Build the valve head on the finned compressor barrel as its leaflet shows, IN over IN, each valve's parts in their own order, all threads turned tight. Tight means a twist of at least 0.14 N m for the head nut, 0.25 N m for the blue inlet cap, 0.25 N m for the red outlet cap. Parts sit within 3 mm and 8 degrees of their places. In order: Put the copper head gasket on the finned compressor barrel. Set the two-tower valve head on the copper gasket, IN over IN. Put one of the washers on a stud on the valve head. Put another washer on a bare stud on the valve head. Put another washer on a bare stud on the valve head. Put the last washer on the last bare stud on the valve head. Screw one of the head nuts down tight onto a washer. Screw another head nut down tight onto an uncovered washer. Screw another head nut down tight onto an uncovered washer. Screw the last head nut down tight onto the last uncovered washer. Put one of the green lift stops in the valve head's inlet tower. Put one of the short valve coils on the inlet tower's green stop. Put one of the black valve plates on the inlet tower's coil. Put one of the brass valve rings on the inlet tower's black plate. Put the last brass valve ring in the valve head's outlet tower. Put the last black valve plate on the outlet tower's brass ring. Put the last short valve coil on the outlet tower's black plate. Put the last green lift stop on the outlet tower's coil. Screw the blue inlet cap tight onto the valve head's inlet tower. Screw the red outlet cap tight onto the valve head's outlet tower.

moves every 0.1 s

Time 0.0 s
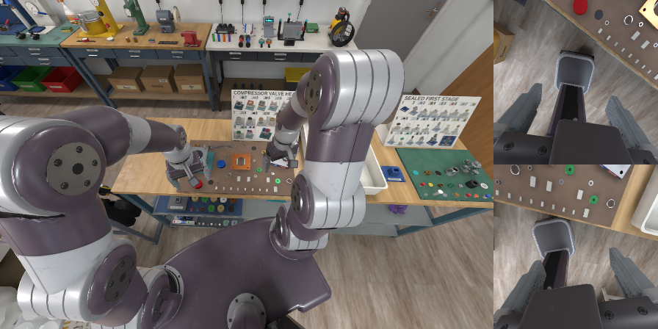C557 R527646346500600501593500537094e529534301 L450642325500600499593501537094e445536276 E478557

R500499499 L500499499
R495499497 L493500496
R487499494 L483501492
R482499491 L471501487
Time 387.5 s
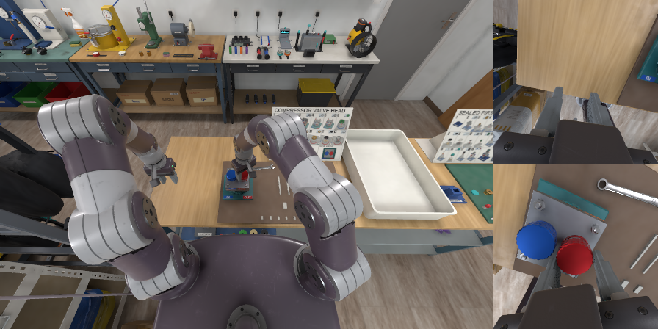C555 R494679361500600500584500555049e516570320 L418664345500600501600500503038e434550306 E500555

R501499499500494500510
R502499500500486500505
R503499501500472500500
R503500501500460501500
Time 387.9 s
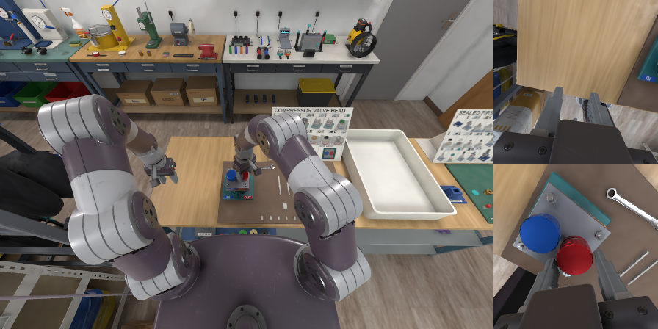C555 R495679362500600500569500572054e516570320 L418664345500600501600500503038e434550306 E500555

R503500501500454501500
R503499502501453500500
R502499503501453500500
R500499503500453501500
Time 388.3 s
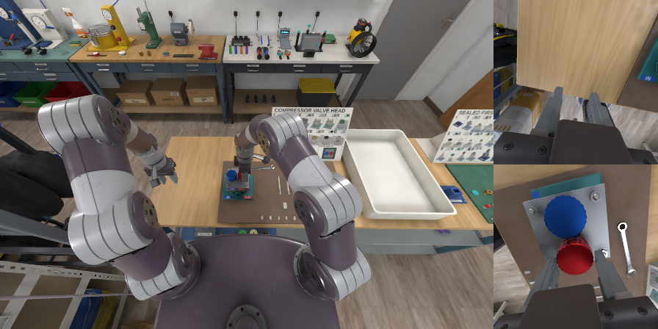C555 R495679363500600500495500600054e517571321 L418664345500600501600500503038e434550306 E500555

R500499503500453501500
R500499503500453500500
R499499502500453500500
R499499501500456501500
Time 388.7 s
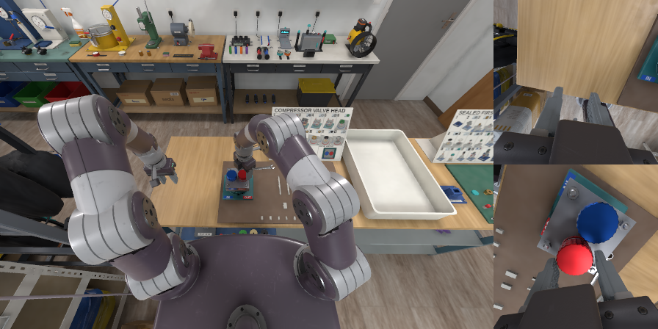C555 R494679365500600499430501572054e517572322 L418664345500600501600500503038e434550305 E500555

R500499501501473501500
hold
hold
hold
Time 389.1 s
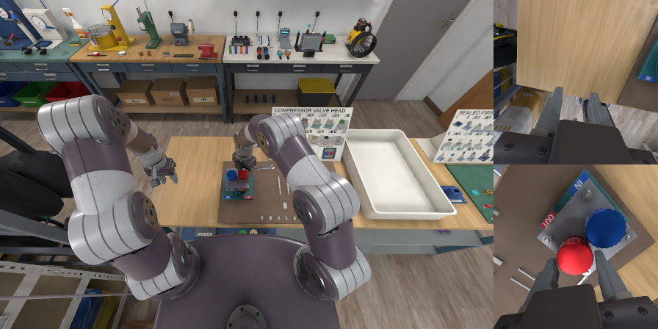C555 R494679365500600500420500560054e517572322 L418664345500600501600500503038e434550306 E500555

R501499499500506500487
R501499498500514500500
R502499497500528500500
R502499496500541500500
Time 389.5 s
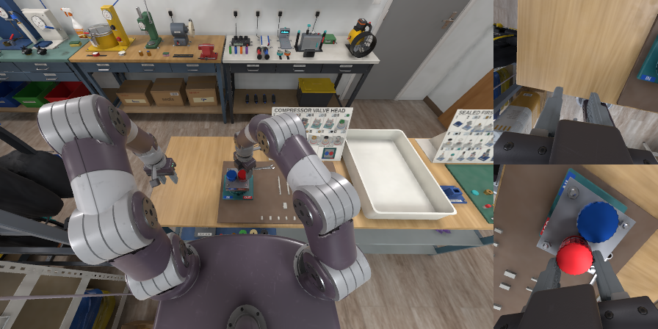C555 R495679365499600500443500582049e517572321 L418664345500600501600500503038e434550305 E500555

R502499495500546499491
R502499495500548499500
R501499495500547500500
R500499495500547500500
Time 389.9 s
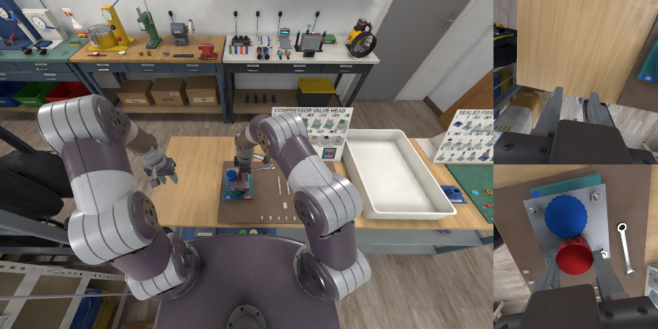C555 R495679363500600500503500600049e517571321 L418664345500600501600500503038e434550306 E500555

R499499495500547500500
R499499496500547500500
R498499496500547500500
R498499497500544500500
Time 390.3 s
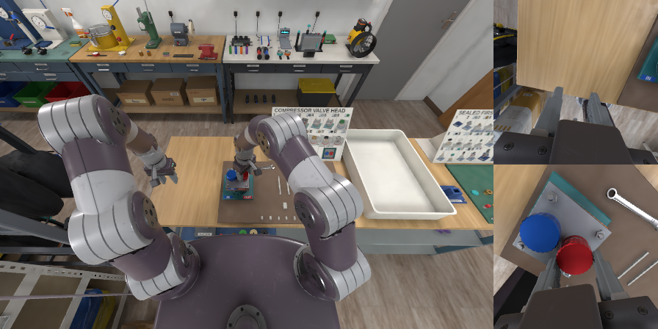C555 R495679362500600500568500573049e516570320 L418664345500600501600500503038e434550306 E500555

R499499498500527500500
hold
R501499499500501500500
hold
R501499499500499500510
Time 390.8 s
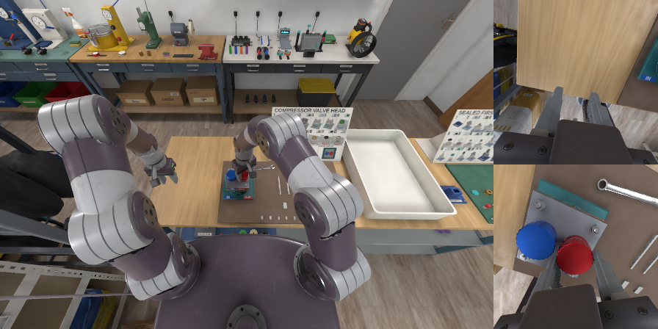C555 R494679361500600500584500554049e516570320 L418664345500600501600500503038e434550306 E500555

R501499500500494500505
R501499500500487500500
R503499500500472500500
R504499501500459500500
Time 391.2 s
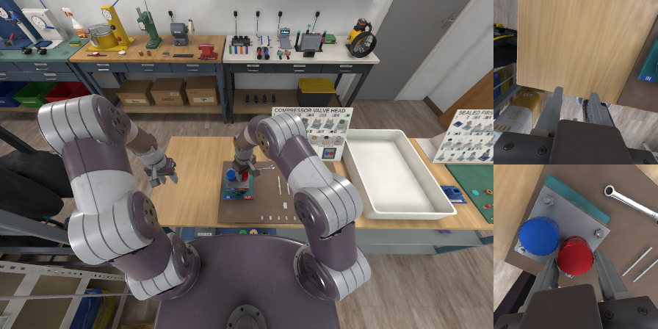C555 R494679362500600500574500567054e516570320 L418664345500600501600500503038e434550306 E500555

R503499502500454501500
R502500502500453501500
R502500502500453500500
R501499503500453500500
